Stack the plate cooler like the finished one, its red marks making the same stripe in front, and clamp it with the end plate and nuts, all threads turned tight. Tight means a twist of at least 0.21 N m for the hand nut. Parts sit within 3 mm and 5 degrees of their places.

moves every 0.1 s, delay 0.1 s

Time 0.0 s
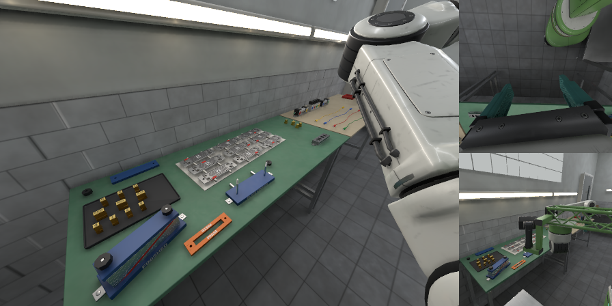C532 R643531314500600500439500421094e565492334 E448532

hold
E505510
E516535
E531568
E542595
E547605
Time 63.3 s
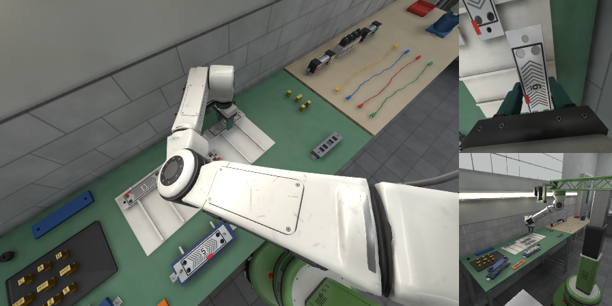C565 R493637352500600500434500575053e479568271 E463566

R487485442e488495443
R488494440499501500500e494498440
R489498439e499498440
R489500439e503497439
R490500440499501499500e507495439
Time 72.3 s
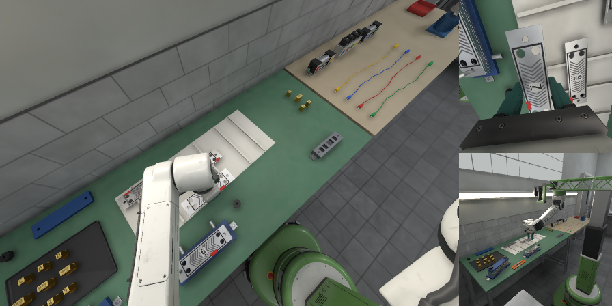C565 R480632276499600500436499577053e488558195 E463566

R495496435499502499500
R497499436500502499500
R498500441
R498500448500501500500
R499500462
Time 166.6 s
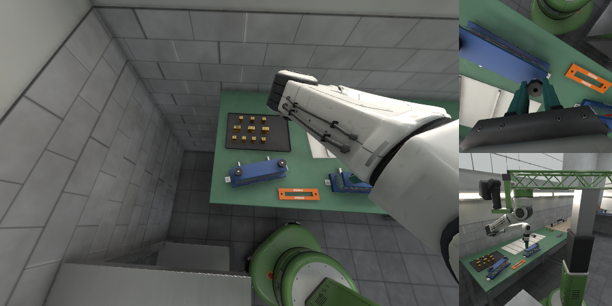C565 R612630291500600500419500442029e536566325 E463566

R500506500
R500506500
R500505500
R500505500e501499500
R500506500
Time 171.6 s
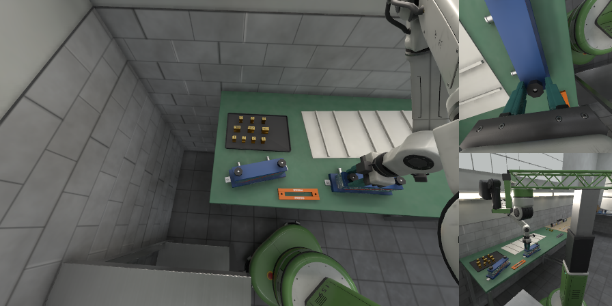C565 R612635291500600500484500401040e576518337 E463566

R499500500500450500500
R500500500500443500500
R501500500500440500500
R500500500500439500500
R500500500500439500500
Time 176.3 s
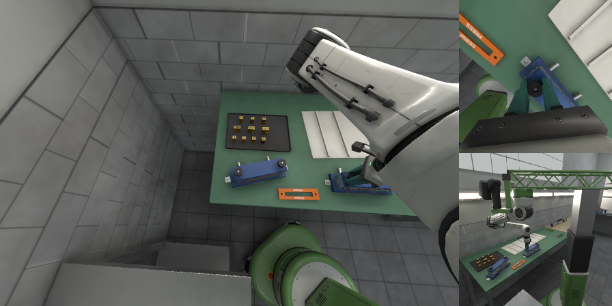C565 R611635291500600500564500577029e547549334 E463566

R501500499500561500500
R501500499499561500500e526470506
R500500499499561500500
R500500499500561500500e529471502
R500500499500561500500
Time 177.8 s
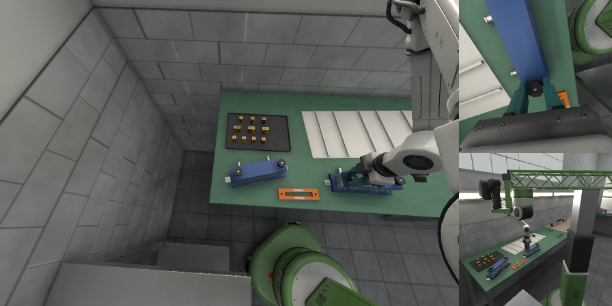C565 R612635291500600500481500402037e576518337 E463566

hold
hold
R500500500500483500500
R500500500500465500500e469527505
R500500501500450500500
R500500501500443500500
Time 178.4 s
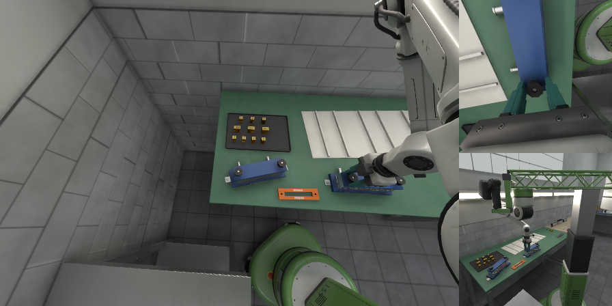C565 R612636291500600500505500400040e571523338 E463566

R500500500500440500500
R500500500500439500500
R500500500500439500500e475530495
R500500499500439500500
R500499499500439500500
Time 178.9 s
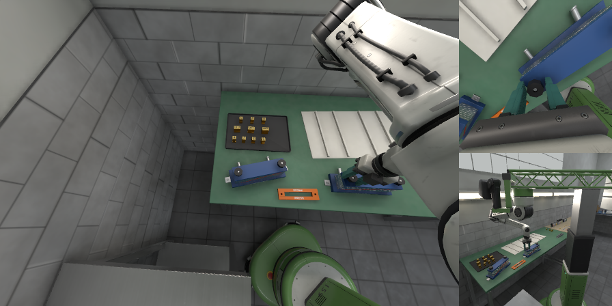C565 R612636291500600500590500457040e554540337 E463566

R500499500500439500500e477531488
R500500500500439501500
R500500500500439501500
R500501500500439500500
R500500500501439500500e482534480
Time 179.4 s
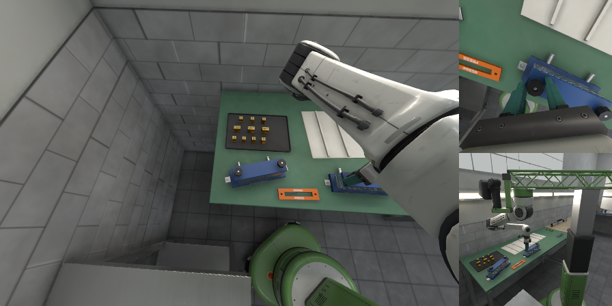C565 R612635291500600499579500562040e542557331 E463566

R500500500501441500500
R500500500500443500500e490525482
R500500500500443500500
R500500500500441501500
R500500499500439500500e491534468
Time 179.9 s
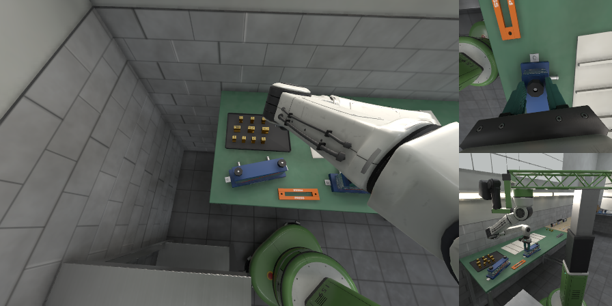C565 R611635291500600500484500599040e534572320 E463566

R500500499500439500500
R500500500500439500500
R500500500500439500500
R500500500500439500500
R501499500500440501500e505527460
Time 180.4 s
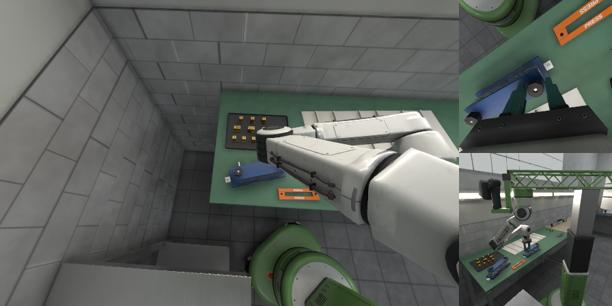C565 R611635291500600499405500530040e530591300 E463566

R501499500500445501500e505514479
R500500500501453501480e501500500
R499500500501470500500e498495508
R500500500
hold
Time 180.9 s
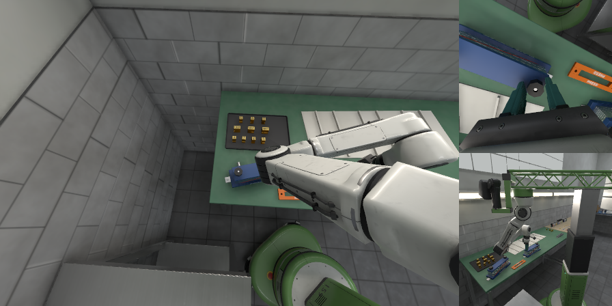C565 R611635291500600500416500445040e531597291 E463566

hold
R500500500500500500500
hold
hold
R500500500500517500500e498487520
R500500500500536500500
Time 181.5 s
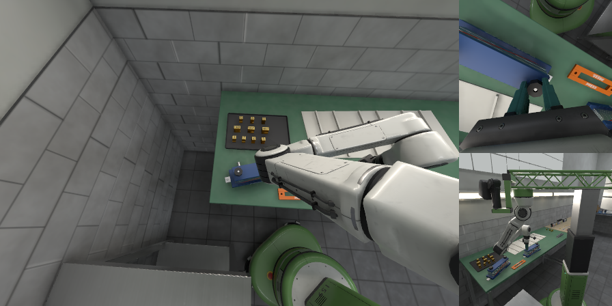C565 R612635291500600500417500444029e531597292 E463566

R500500500500550500500e500471540
R500500500500557500500
R500500500500561500500
R500500500500562500500e509463538
R500500500500561500500
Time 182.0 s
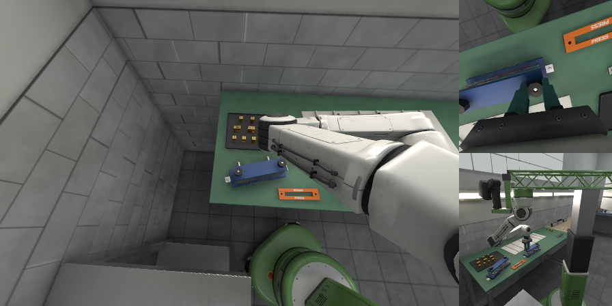C565 R612635291500600500404500527029e531582310 E463566

R500500500500561500500
R500500500500561500500e516463528
R501500500500561500500
R501500500500561500500e520463524
R501500499500561500500
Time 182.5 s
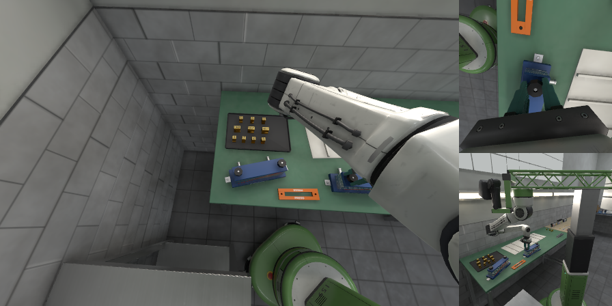C565 R611636291500600500481500598029e538563327 E463566

R500500499500561500500e523465518
R501500499500561500500
R501500499500562500500
R501500499500561500500e526467511
R500500499500561500500
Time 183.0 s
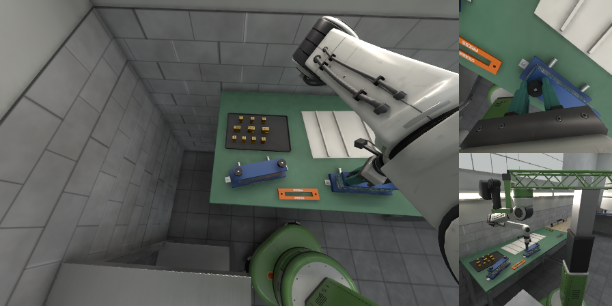C565 R612635291500600500579500561029e549545336 E463566

R500500499500561500500
R500500499500562500500e528470504
R500500499500562500500
R500500499500561500500e531470500
R500500499500561500500
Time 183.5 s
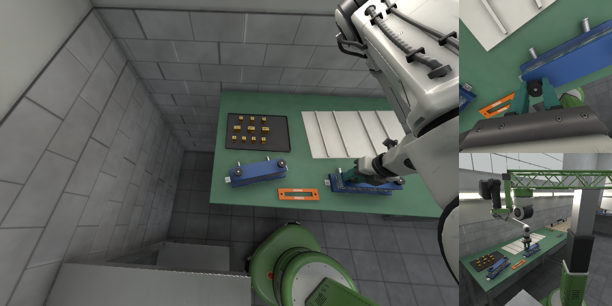C565 R611636291500600500590500456029e564529339 E463566

R500500499500561500500
R500500499500560500500
R500500499500554500500e512493498
R500500499500544500511e502500500
R500500499500526500500
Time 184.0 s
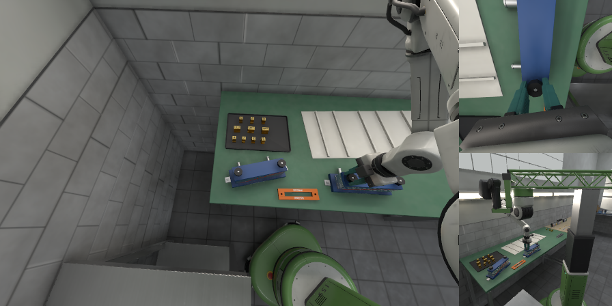C565 R611636291500600500505500400029e576518337 E463566

R500500499500510500500
R500500500
hold
hold
hold
R500500500500483500500e485511504
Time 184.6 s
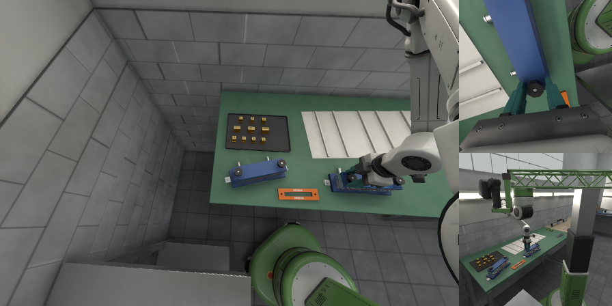C565 R612636291500600500481500402040e577518337 E463566

R500500500500464500500e468526506
R499500500500450500500
R500499500500443500500
R501500500500440500500
R500500500500439500500
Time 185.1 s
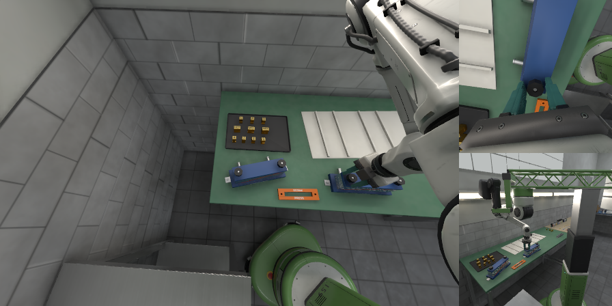C565 R611636291500600500545500411040e563530339 E463566

R500500500500439500500e474530495
R500500500500439500500
R500500500500439500500
R500500500501439500500
R500500499501439500500e480532487
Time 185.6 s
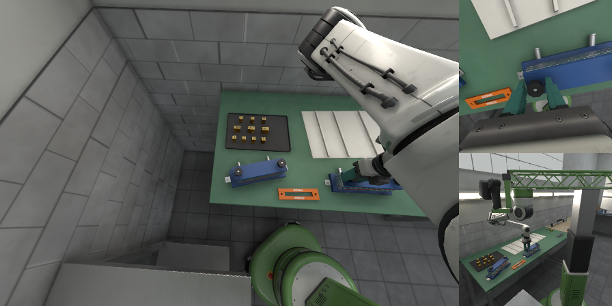C565 R611636291500600499600500500040e549546335 E463566

R500500499500439500500
R500500500500439500500
R500500500500439501500
R501500500500441501500e486531479
R500500500500443500500e489524482
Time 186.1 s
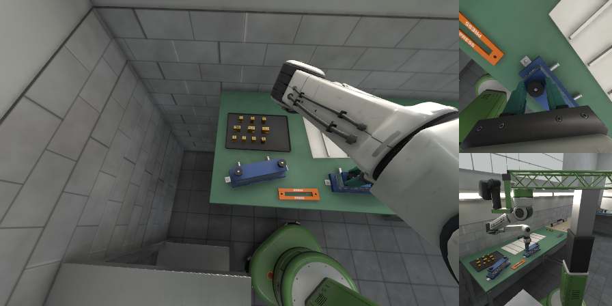C565 R611635291500600500545500590040e538564326 E463566

R500500500500443500500
R500500499500441500500
R501499500501439500500e491534469
R500500500501439500500
R500500500500439500500
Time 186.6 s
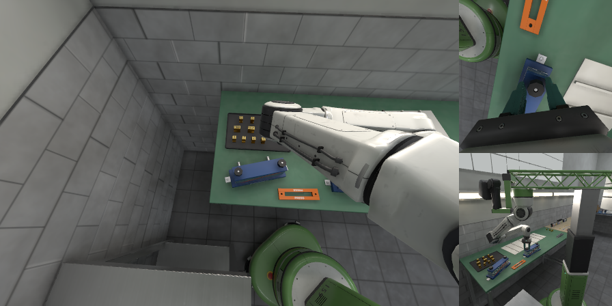C565 R612636291500600500443500582040e532580313 E463566

R500500500500439500500e498533460
R500500500500439501500
R500500500500440501500e504528459
R500500499500445500500e503515476
R500500500501453500480e500500499
